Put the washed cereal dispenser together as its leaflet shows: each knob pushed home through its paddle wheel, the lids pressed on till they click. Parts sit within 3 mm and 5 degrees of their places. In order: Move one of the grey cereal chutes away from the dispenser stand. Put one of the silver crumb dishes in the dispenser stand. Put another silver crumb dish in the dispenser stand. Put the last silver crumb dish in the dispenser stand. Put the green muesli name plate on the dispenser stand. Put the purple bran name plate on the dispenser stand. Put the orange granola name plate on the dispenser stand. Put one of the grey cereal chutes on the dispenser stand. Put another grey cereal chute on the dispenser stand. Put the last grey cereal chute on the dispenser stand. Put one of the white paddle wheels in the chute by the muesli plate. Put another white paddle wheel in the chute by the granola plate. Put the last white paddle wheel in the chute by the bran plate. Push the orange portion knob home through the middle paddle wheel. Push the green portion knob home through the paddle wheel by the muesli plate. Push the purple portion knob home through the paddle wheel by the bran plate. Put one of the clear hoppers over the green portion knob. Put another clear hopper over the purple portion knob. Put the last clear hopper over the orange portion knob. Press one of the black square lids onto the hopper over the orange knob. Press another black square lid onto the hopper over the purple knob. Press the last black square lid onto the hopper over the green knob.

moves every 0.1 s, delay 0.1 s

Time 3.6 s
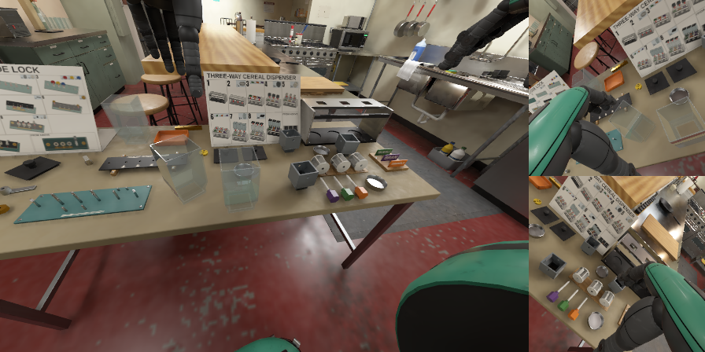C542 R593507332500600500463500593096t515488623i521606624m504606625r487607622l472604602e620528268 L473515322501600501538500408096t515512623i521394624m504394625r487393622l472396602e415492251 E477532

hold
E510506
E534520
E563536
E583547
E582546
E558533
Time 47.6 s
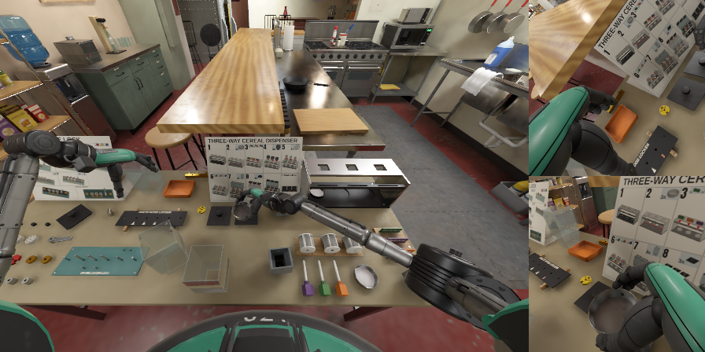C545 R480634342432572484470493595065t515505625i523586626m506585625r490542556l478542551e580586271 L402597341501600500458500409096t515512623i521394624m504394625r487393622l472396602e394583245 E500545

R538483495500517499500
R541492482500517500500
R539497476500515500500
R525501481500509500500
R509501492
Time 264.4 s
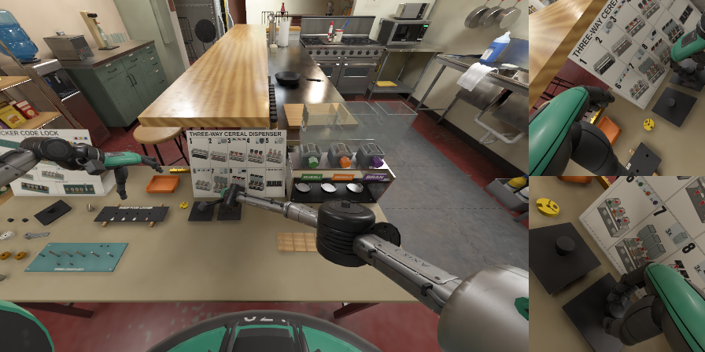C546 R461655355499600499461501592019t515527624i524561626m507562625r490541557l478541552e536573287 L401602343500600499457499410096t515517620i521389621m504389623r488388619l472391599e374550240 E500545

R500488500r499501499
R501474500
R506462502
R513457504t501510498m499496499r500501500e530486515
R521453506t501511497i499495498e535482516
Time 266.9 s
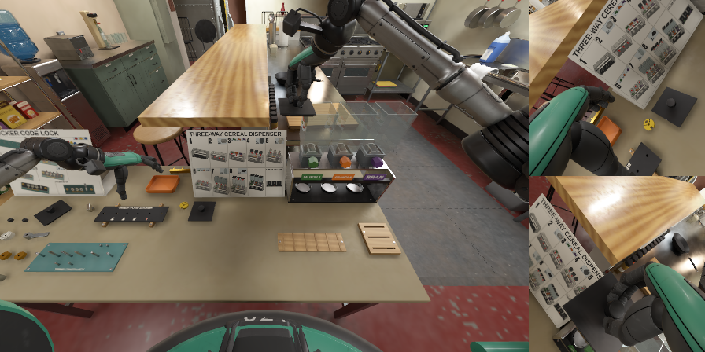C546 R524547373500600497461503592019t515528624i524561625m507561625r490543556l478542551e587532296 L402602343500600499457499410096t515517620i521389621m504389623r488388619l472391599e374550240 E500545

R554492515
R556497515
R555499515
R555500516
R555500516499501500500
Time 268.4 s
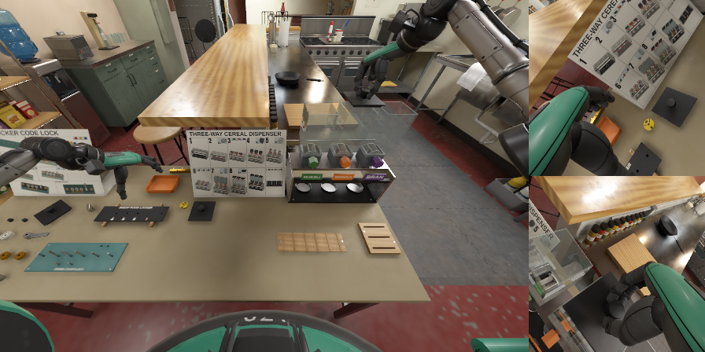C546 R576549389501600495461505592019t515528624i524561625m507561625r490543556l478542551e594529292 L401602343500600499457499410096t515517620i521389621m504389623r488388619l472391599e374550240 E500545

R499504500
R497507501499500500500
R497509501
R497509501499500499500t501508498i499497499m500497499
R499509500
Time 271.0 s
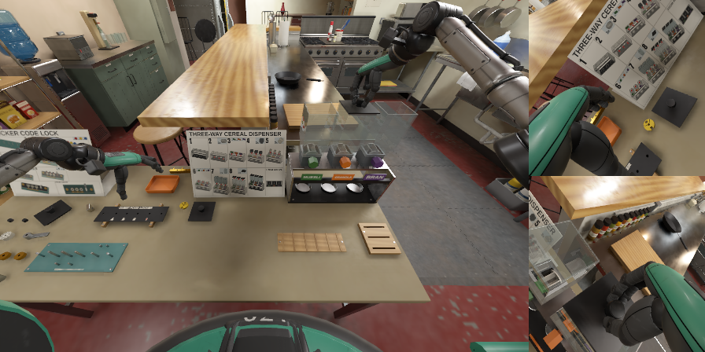C546 R575556389502600494461507592017t515528624i523560625m506560625r490543556l478542551e594531291 L401602343500600499457499410096t515517620i521389621m504389623r488388619l472391599e374550240 E500545

Rt503527490i498487495m500487494
hold
R500500500
R500501499t502519494i498491497m499491496
Rt500506499i499497499m499497499
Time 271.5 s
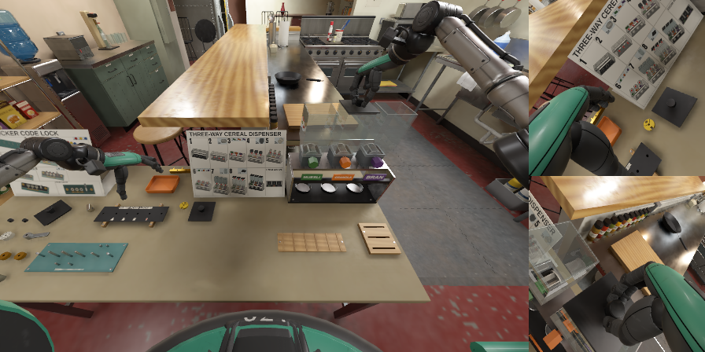C546 R575556389502600494461507592017t515529624i524560625m507560625r490543556l478542551e594531291 L401602343500600499457499410096t515517620i521389621m504389623r488388619l472391599e374550240 E500545

Rt500499500i500501500m500501500
Rt500499500i500502500m500502500
R500499500t500499500i500502500m500502500
Rt500498500i500502500m500502500
Rt500495500i500507500m500508500r500499502l500499501
Rt500493499i500508500m500509500r500498504l500499504
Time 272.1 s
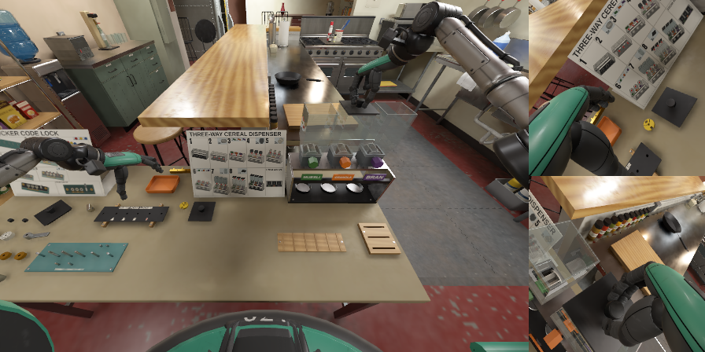C546 R575556389502600494461507592023t515525625i523563625m506563625r490543556l478542551e594531291 L401602343500600499457499410096t515517620i521389621m504389623r488388619l472391599e374550240 E500545

Rt500496500i500507500m500507500r500497505l500499503
Rt500499500r500499506l501499505
Rt500501500l500500503
R500499500r500501503l500500503
Rt500501500r500500502
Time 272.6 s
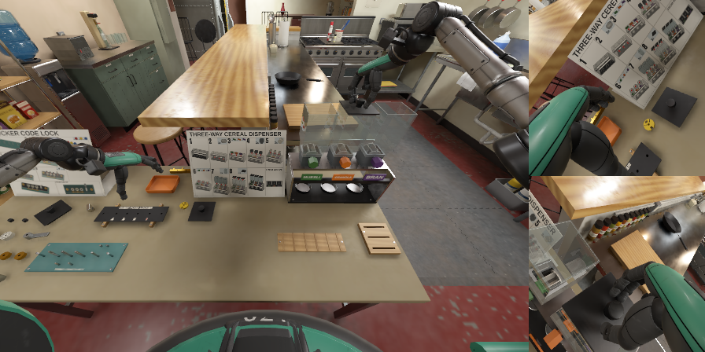C546 R575556389502600494461507592037t515520624i524572625m506572625r490541563l479540557e594531291 L401602343500600499457499410096t515517620i521389621m504389623r488388619l472391599e374550240 E500545

hold
R500499500r500499501l500500501
Rr500499501
R500498500l500499501
Rl501499501
hold
R500500499
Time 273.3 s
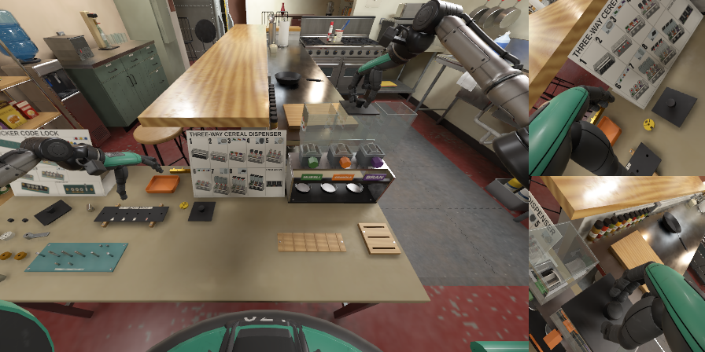C546 R575556389502600494461507592036t515521624i524572625m506572625r490540566l478539559e594531292 L401602343500600499457499410096t515517620i521389621m504389623r488388619l472391599e374550240 E500545

hold
hold
R500497500
R500484499
R498471495t500498500i500502500m500502500
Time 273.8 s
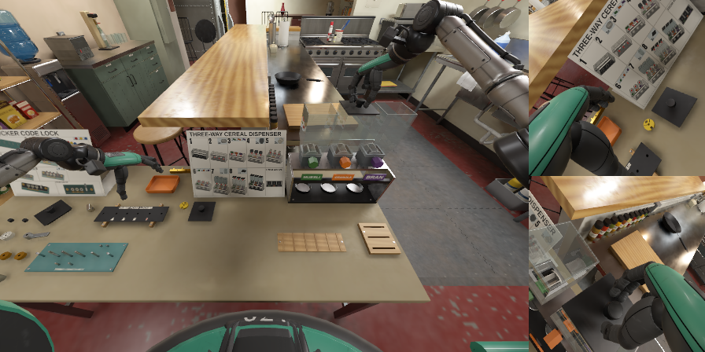C546 R575555389502600494461507592036t515521624i524572625m506572625r490540566l479539560e594531292 L401602343500600499457499410096t515517620i521389621m504389623r488388619l472391599e374550240 E500545

R493472480
R487483464501500500500m500502500
R484496454
R482505451500500501500e534511470
R480517456
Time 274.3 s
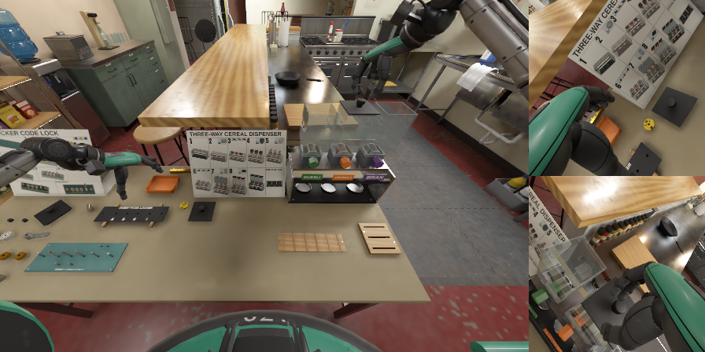C546 R571546377502600495461505592040t515519624i524574625m506574625r490540566l479539560e603531285 L402602343500600499457499410096t515517620i521389621m504389623r488388619l472391599e374550240 E500545

R477528462
R476538471499500501500
R477544479
R479547484500500501500
R480548485
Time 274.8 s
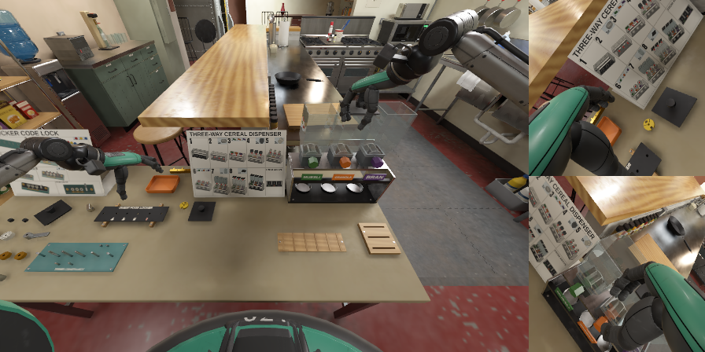C546 R560560360502600496461505592040t515519624i524574625m506574625r490540566l479539560e613538273 L402602343500600499457499410096t515517620i521389621m504389623r488388619l472391599e374550240 E500545

R481547486
R480548486500500501500
R480547487e501511495
R479547487
R480547487501500500500
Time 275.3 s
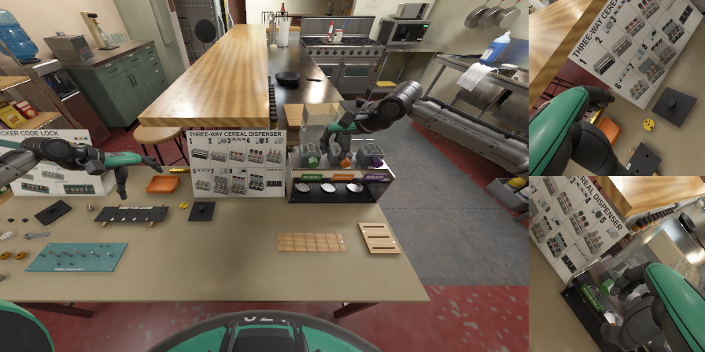C546 R549585353501600496462504592040t515519624i524574625m506575625r490540566l479539560e615545269 L401602343500600499457499410096t515517620i521389621m504389623r488388619l472391599e374550240 E500545

R480548486
R480547487501500501500
R481543488
R488528492
R495511496
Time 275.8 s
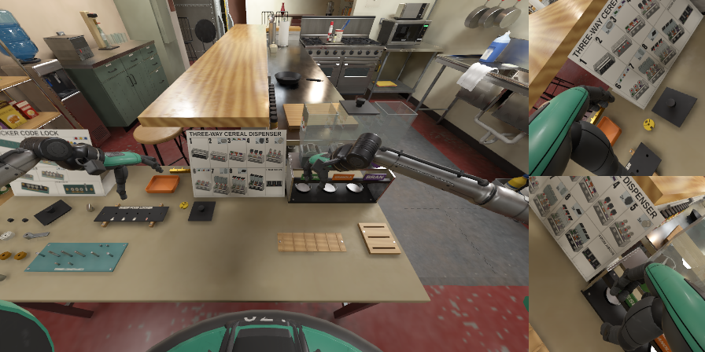C546 R539608347500600497462503592040t515519624i524574625m506575625r490540566l479539560e612554268 L401602343500600499457499410096t515517620i521389621m504389623r488388619l472391599e374550240 E500545

hold
hold
R501499500 B500501500
B500504500
B500511500
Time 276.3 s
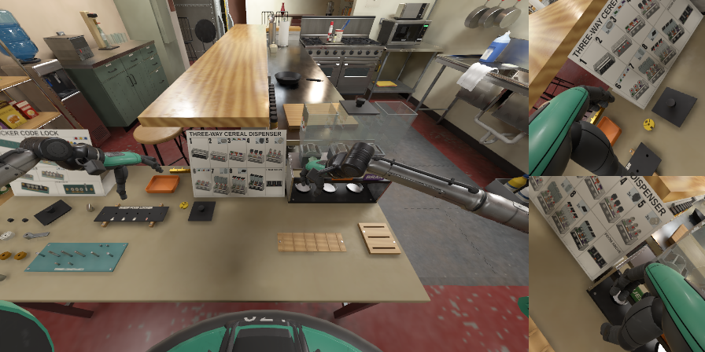C546 R538611346500600497462502592040t515519624i524574625m506575625r490540566l479539560e612555268 L401602343500600499457499410096t515517620i521389621m504389623r488388619l472391599e374550240 E500545

B500519500
B500526500
B501533500
B501540500
B500546500
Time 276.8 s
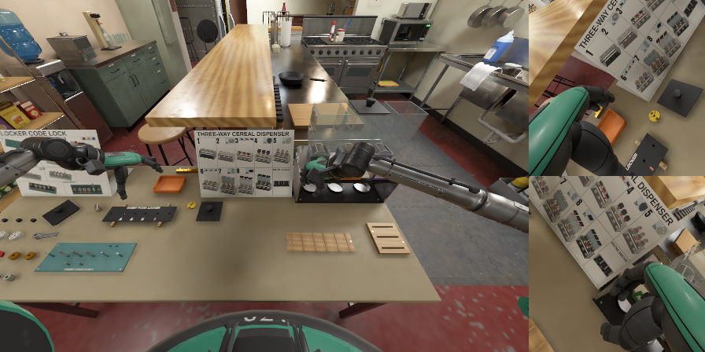C546 R538611346499600497462502592040t515519624i524574625m506575625r490540566l479539560e612555268 L401602343499600500457499410096t515517620i521389621m504389623r488388619l472391599e373550240 E500545

B500550501
B501554501
B501557500
B500559500
B500560500
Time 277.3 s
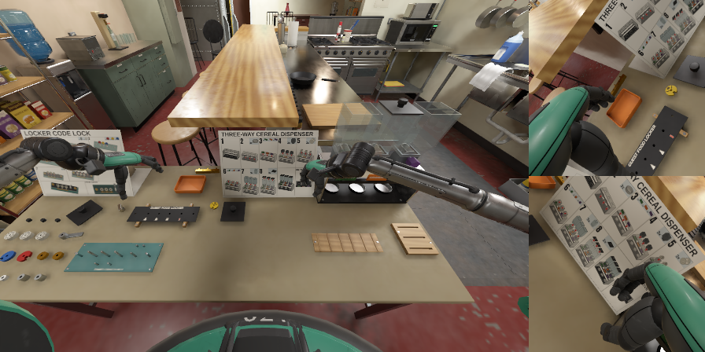C546 R538611346500600497462502592040t515519624i524574625m506575625r490540566l479539560e612555268 L401602344500600500457499410096t515517620i521389621m504389623r488388619l472391599e373550240 E500545

B501559501
B501558500
B501555501
B500551500
B500546501
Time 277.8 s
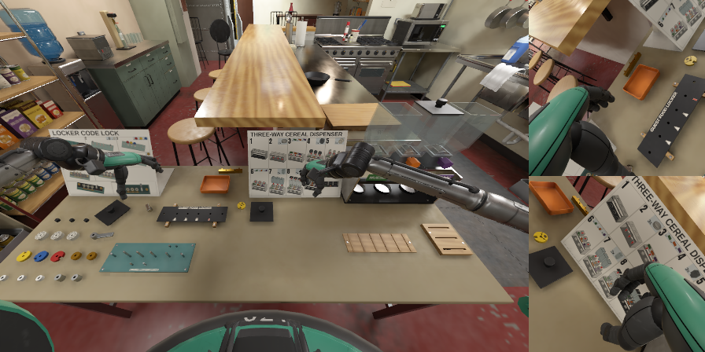C546 R538611346500600497462502592040t515519624i524574625m506575625r490540566l479539560e612555268 L402602343500600499457499410096t515517620i521389621m504389623r488388619l472391599e374550240 E500545

B500541500
B501534500
B501527500
B500519500
B500511500
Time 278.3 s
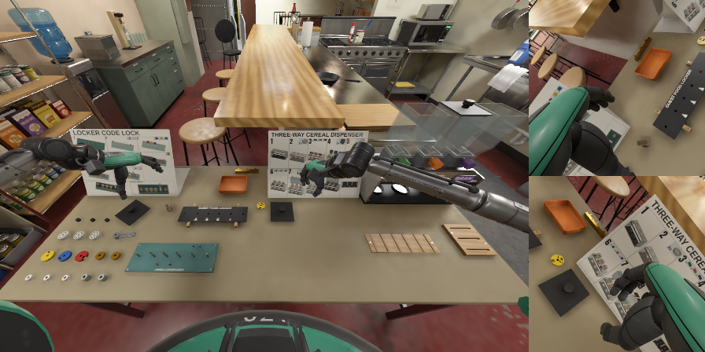C546 R538611346500600497462502592040t515519624i524574625m506575625r490540566l479539560e613555268 L402602344500600500457500410096t515517620i521389621m504389623r488388619l472391599e375550240 E500545

hold
hold
hold
hold
hold
